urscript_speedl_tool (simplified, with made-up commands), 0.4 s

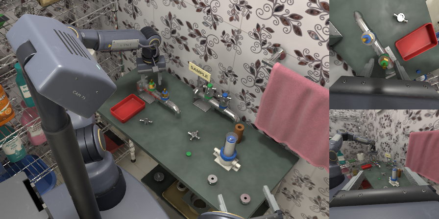R 200 829 438, -18 7 98, 98 -6 18, 110. L -57 1020 1055, 0 100 0, -99 0 -15, 54. Base. Camera 1123, 0 75 66, 100 0 0

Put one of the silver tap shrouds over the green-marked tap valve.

right: speedl(in_tool([0.000, 0.000, 0.000, 0.00, 0.00, 0.00]), a=5)
right: rq_move(0)
left: speedl(in_tool([0.000, -0.001, -0.020, 0.00, -0.02, -0.93]), a=5)
left: rq_move(130)
set_base([0.000, 0.000, 0.000])
